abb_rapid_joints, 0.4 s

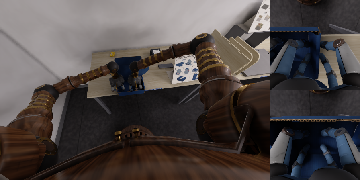R joints 29 86 -121 106 76 -61 37, 584 -80 21, 0 1 -100, 72 70 0, 60, tips 0 -39 179, 40 0 179, 0 41 179, -40 -1 179. L joints 39 62 -100 108 61 -90 25, 580 79 45, 0 -1 -100, -69 72 0, 45, tips 0 33 179, 32 0 179, -1 -32 179, -32 0 179. Torso joints 364. Base. Camera 99 -10 812, 49 -7 -87, -15 -99 0
T_ROB_R: MoveAbsJ [29.3,86.3,-121.3,105.8,76.5,-60.9,36.9], vmax, fine, tool0;
T_ROB_R: g_MoveTo 60.3;
T_ROB_R: Set_thumb [0.0,-38.6,178.7];
T_ROB_R: Set_index [39.8,0.1,179.0];
T_ROB_R: Set_middle [0.3,41.3,179.0];
T_ROB_R: Set_ring [-39.7,-0.8,178.7];
T_ROB_L: MoveAbsJ [39.4,62.1,-99.5,108.0,60.7,-90.0,24.6], vmax, fine, tool0;
T_ROB_L: g_MoveTo 45.3;
T_ROB_L: Set_thumb [0.0,32.5,178.9];
T_ROB_L: Set_index [32.3,0.3,179.1];
T_ROB_L: Set_middle [-0.6,-32.4,179.0];
T_ROB_L: Set_ring [-32.0,-0.3,179.0];
Set_torso [364.2];
Set_base [0.0,0.0,0.0];

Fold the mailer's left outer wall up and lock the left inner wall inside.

T_ROB_R: MoveAbsJ [28.7,85.3,-122.2,104.5,75.8,-60.5,37.0], vmax, fine, tool0;
T_ROB_R: g_MoveTo 67.8;
T_ROB_R: Set_thumb [0.0,-44.6,180.7];
T_ROB_R: Set_index [40.9,5.7,180.8];
T_ROB_R: Set_middle [0.3,42.4,181.0];
T_ROB_R: Set_ring [-43.9,5.4,180.8];
T_ROB_L: MoveAbsJ [39.5,62.1,-99.8,107.3,60.5,-89.9,24.0], vmax, fine, tool0;
T_ROB_L: g_MoveTo 37.8;
T_ROB_L: Set_thumb [0.0,23.9,178.9];
T_ROB_L: Set_index [31.3,0.2,179.2];
T_ROB_L: Set_middle [0.4,-32.4,179.0];
T_ROB_L: Set_ring [-23.0,-0.2,179.2];
Set_torso [362.8];
